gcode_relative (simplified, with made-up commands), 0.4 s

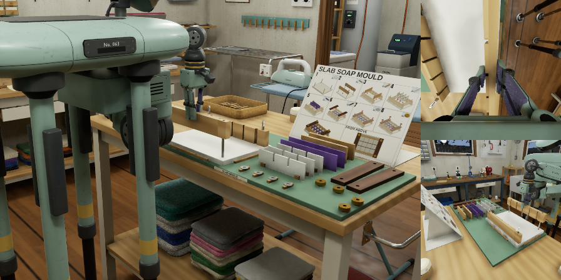R 493 77 985, 1 0 -100, -100 9 -1, 20. Base. Camera -531 -917 1354, 71 64 -31, 67 -74 1

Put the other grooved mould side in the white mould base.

G91 G1 X-0.2 Y0.1 Z-20.3 A0.0 B0.0 C0.0 S9.6
